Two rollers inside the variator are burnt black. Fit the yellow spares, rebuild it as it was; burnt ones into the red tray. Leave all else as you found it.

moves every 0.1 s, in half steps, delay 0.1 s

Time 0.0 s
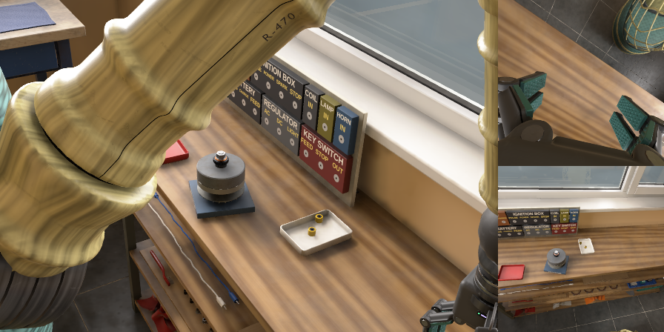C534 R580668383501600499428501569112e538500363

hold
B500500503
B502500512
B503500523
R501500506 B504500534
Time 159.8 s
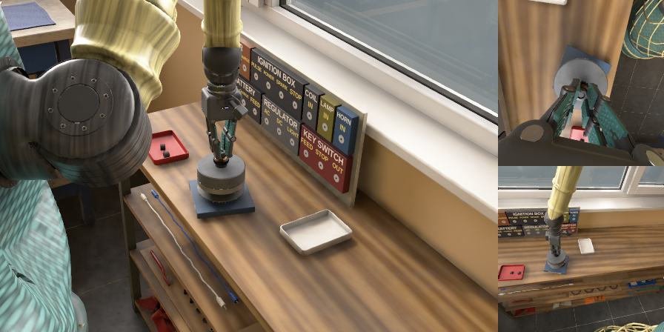C534 R488688552500600500403500476015e488518509

R498498502500608500500
R497498503498608500500
R497498503500610500500
R497498503500610500500
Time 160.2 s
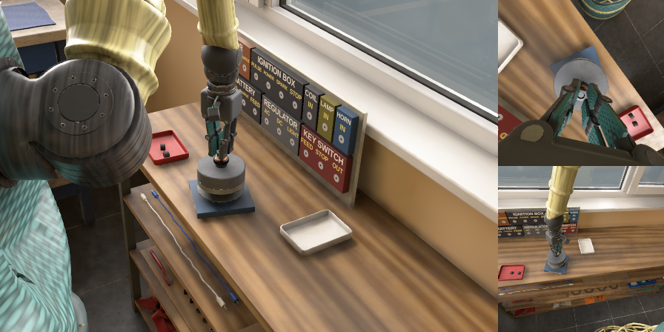C534 R488688552500600500423500564015e474517513

R497498503500610500500
R497498503500610500500
R497498503500610500500
R497498503500610500500
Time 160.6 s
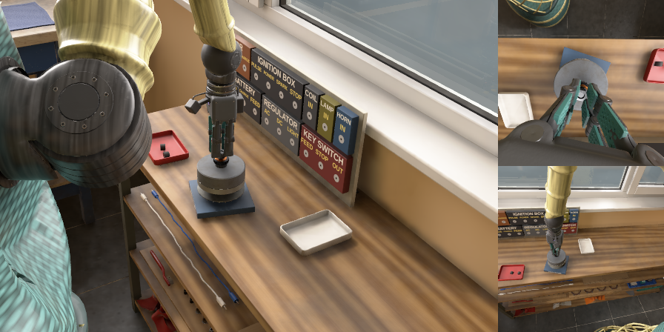C534 R488688552500600500496500600015e461519515

R497498503500610500500
R497498505500608502500
R497498505500608502500
R497498505500610500500
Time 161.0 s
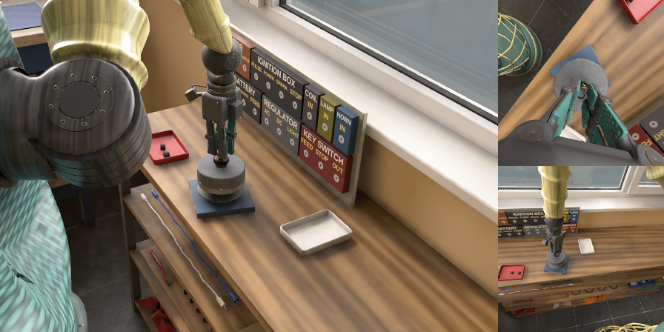C534 R488688552500600500571500570015e446523517

R497498505500602500500
R497498505500562500500e446522505
R497498505500522500500
hold
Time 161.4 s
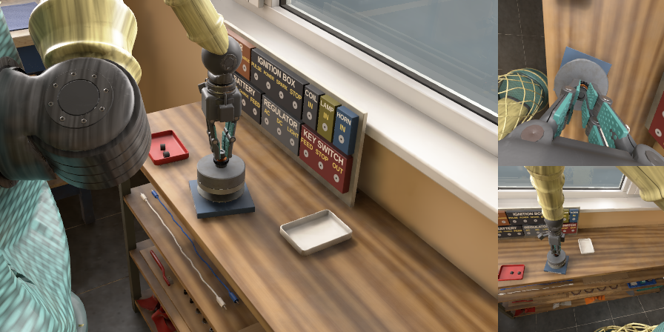C534 R488689552500600500596500527015e435528519

hold
R500500500500500500500
hold
hold
hold
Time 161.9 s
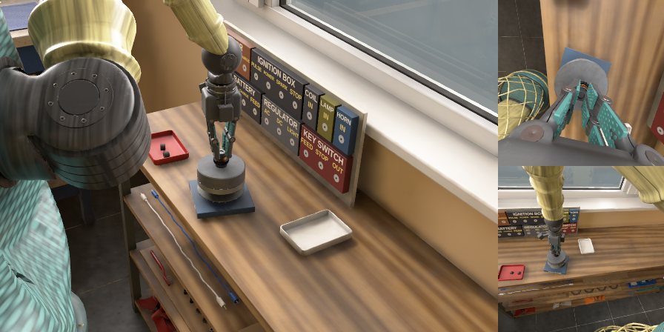C534 R488689552500600500596500527015e435528519

R500500500500500500500
hold
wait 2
R500500500500498500514
R498498502500494500500
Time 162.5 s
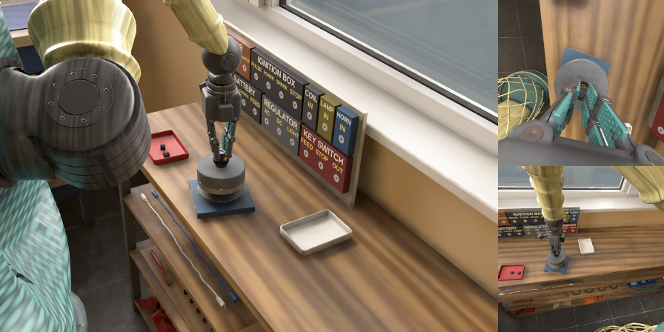C534 R488689552500600500597500526015e435528519

R497498505502482500500
R497500503502448500500
R498500500500410500500
R500498498500394498500
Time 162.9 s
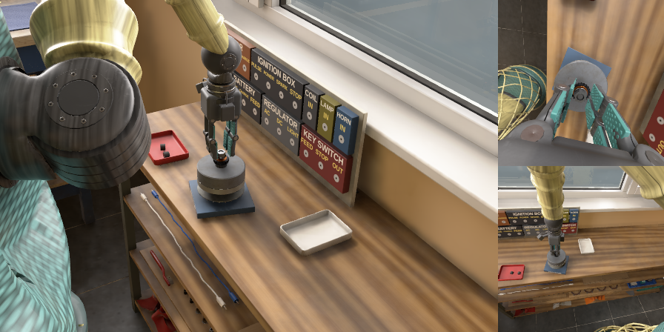C534 R488688553500600500586500552029e443525518

R500498498500390498500
R498498498500390500500
R498500498500392500500
R500500500500392500500
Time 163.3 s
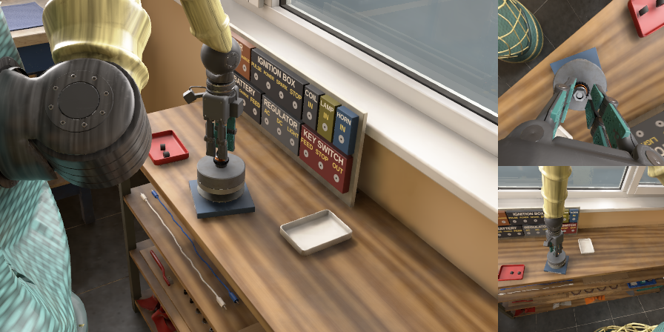C534 R488688552500600500519500598029e458520516

R500500500500392500500
R498500500500392500500
R498500498500392500500
R500498498500392500500
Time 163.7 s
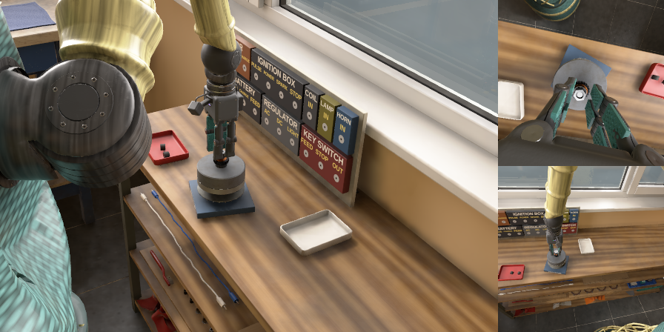C534 R488688553500600500440500580029e471518513

R500498500500392500500
R500500500500392500500
R500500498502392498500
R500500500502392500500
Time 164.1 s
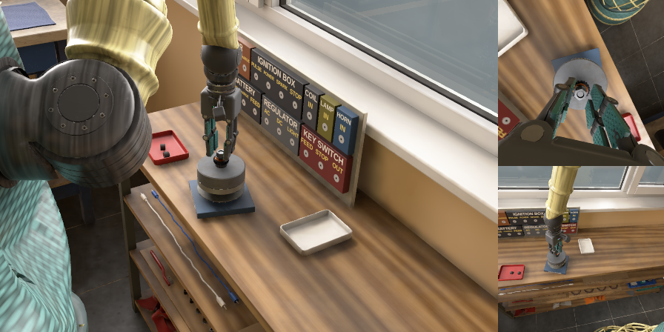C534 R488688553500600500401500510029e482517511

R500498500500392500500
R500500500500392500500
R500500498500392498500
R500500498500392498500
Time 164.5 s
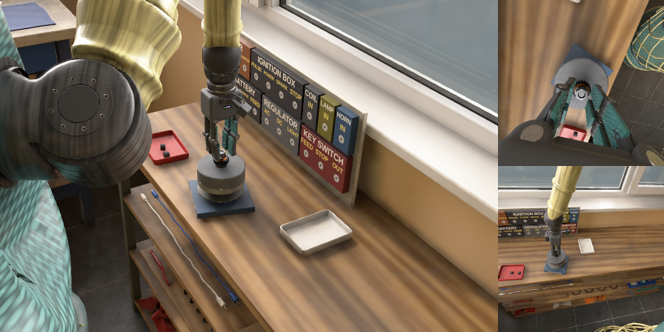C534 R488688553500600500426500433029e493518508

R500500498500392500500
R500500500500392500500
R500500500500392500500
R498500500500392500500
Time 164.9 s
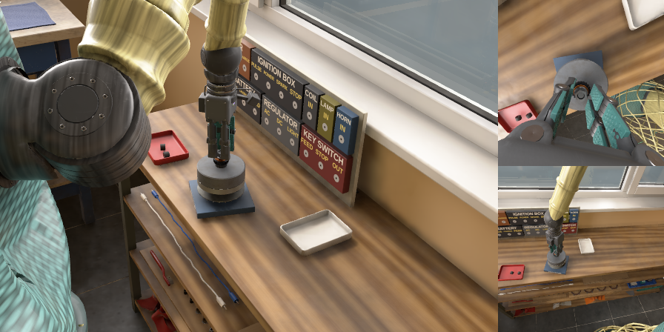C534 R488688553500600500499500400029e507522504

R498498500500392500500
R500498500500392500500
R500500500500392500500
R500502498500392500500
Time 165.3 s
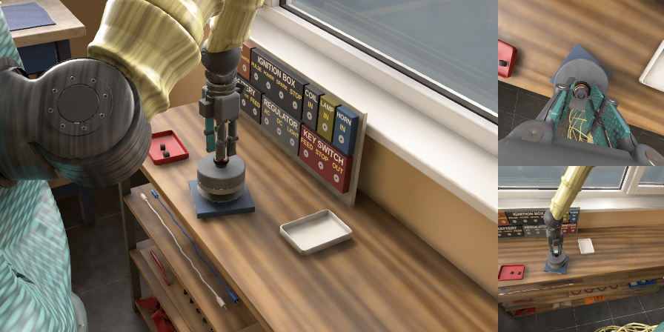C534 R488688553500600500573500432029e523528499

R498500500500392500500
R498498500500392502500
R498498500500398502471
R500500498500434500500
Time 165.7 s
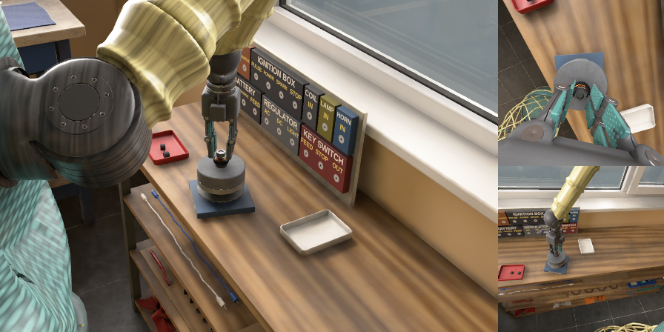C534 R488688553500600500600500507029e535535494

R500500500500482500500
R500500500500538500500e489492506
R500500500500584500500
R502500500500606498500e451468520
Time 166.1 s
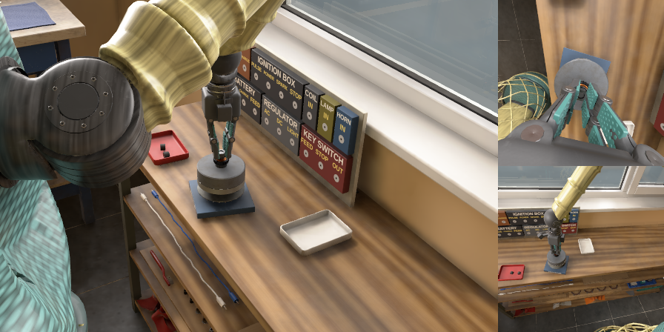C534 R488688553500600500600500506015e532534495

R502500500500610498500
R502500500500612498500
R502500500500614498500
R502500500498612498500
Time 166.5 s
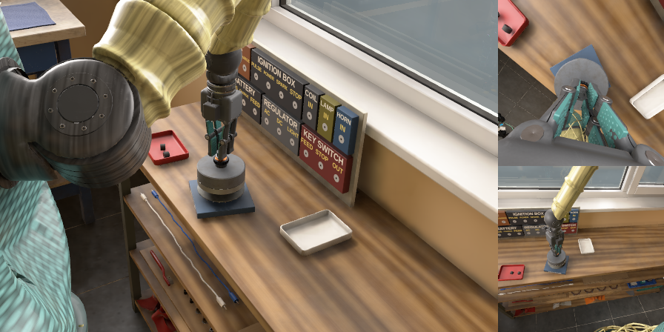C534 R488688552499600501572501431015e520526500

R502500500498612498500
R502500498500612498500
R502500498500612498500
R502500498498612500500
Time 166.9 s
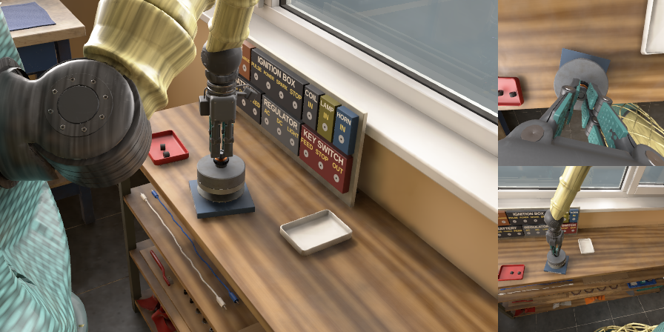C534 R488688552499600501497501400015e504521505

R502500498498612500500
R502500498498612498500
R500500498498612498500
R500498500498612500500
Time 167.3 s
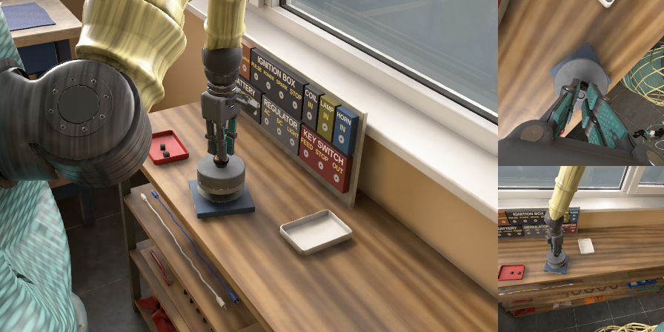C534 R488688552500600501423500436015e491518508

R500498498498610500500
R500498498498610500500
R500500498498612500500
R500500498498612500500
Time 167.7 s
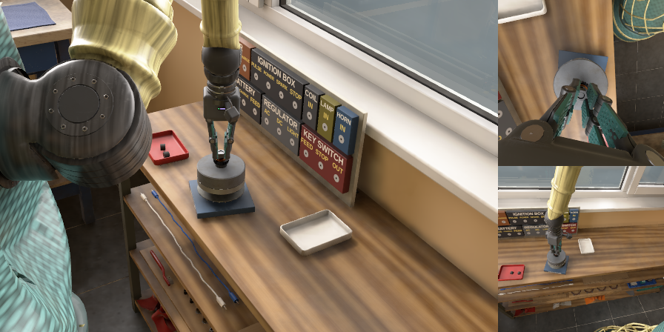C534 R488689552500600501401500514015e480517511

R500498498498610500500
R500498498498610500500
R500498500498610500500
R500498500500610500500
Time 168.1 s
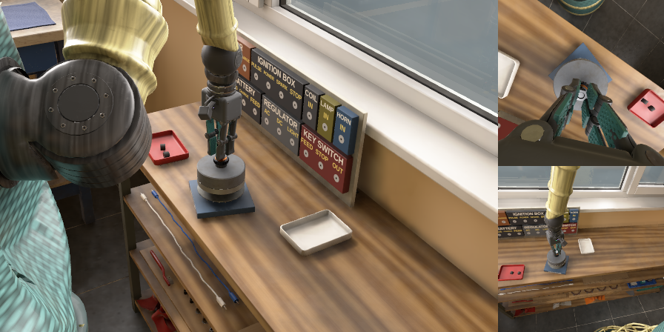C534 R488689552500600500445500583015e469518514

R500498500500610500500
R500498500498610500500
R500498500498610500500
R500498500500608500500
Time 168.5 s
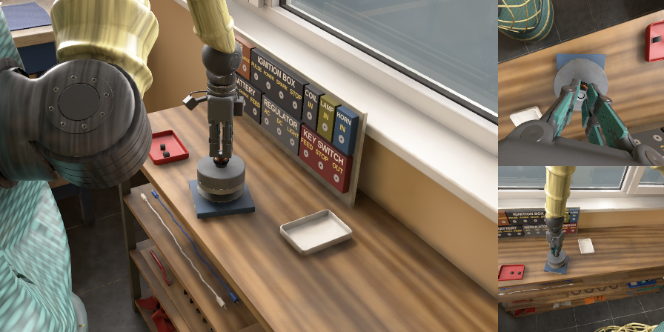C534 R488689552500600500526500597015e455521516

R500498500500608500500
R502498500498610500500
R502498500498604500500
R500498500500566500500
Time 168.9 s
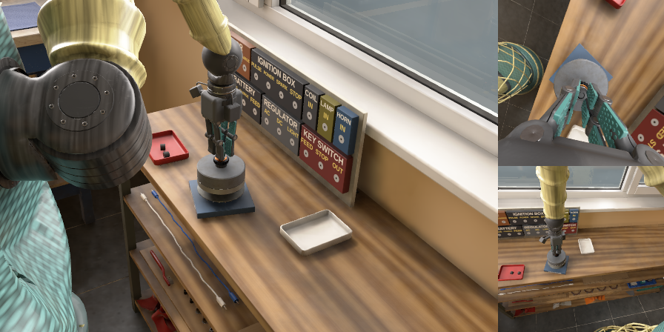C534 R488689552500600500589500546015e440526518

R502498500500524500500
R502498500500504500500
hold
R500498500500498498514
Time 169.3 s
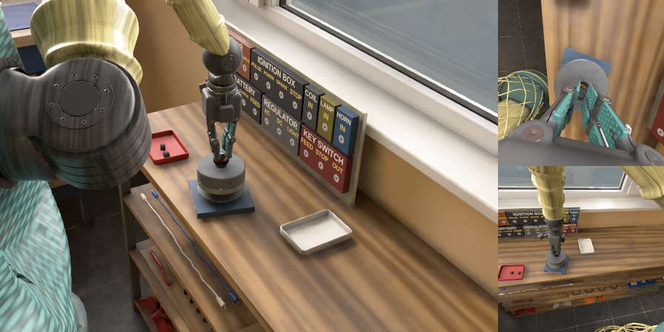C534 R488689552500600500596500527015e438527519

R500498500500496498500
R500500500500490500500
R500500498500454500500
R500500498500414500500
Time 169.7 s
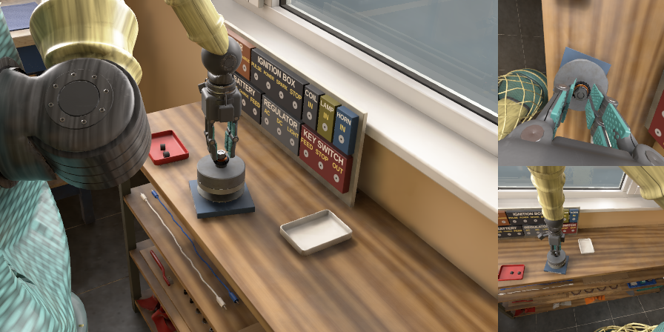C534 R488689552500600500594500535029e440526518

R500500498500394500500
R500500500500390500500
R498498500500392498500
R498498500500392498500
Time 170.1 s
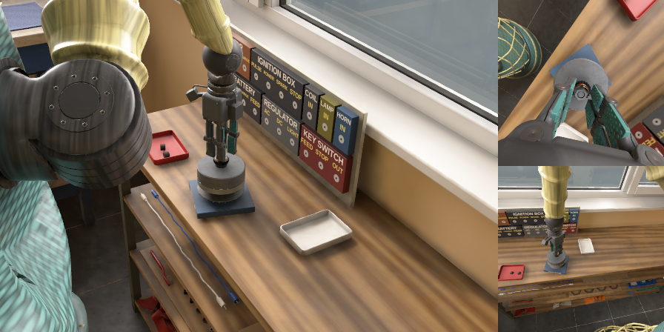C534 R489689552500600500541500591029e455521516

R498498500500392500500
R500500500500392500500
R500500500500392500500
R498500500500392500500
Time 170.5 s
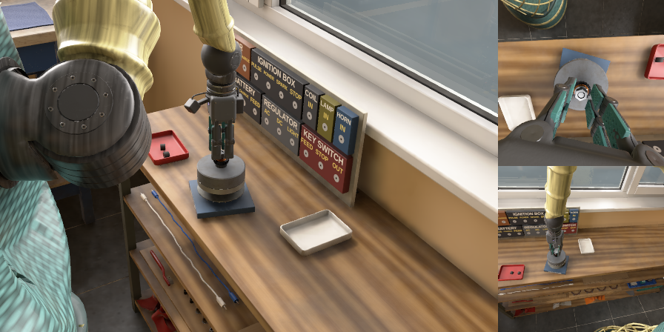C534 R488689552501600500460500592029e469518514

R500498500500392500500
R500498498500392500500
R500500500500392500500
R500500500500392500500
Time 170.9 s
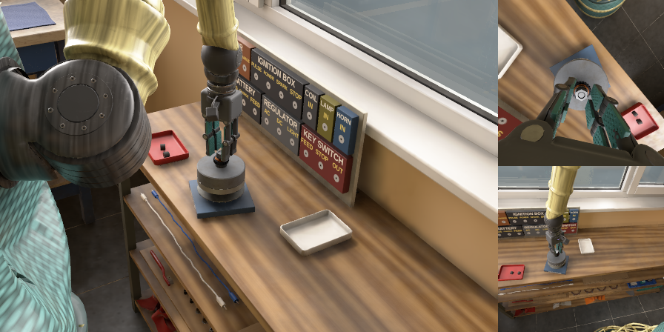C534 R488688552500600500405500532029e480518511

R498500500500392500500
R500500498500392500500
R500500500500392500500
R500500500502392500500
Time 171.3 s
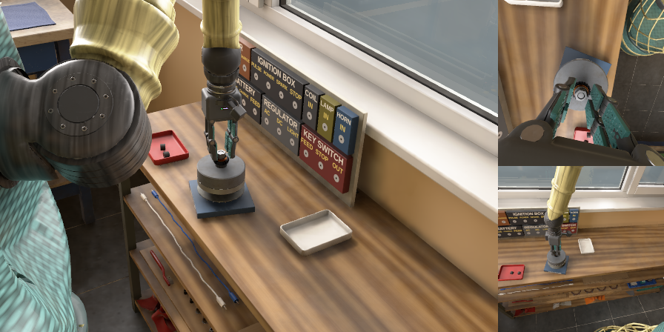C534 R488689552500600500412500452029e491518509

R498500500500392500500
R500500498500392500500
R500498500500392500500
R500498500500392500500
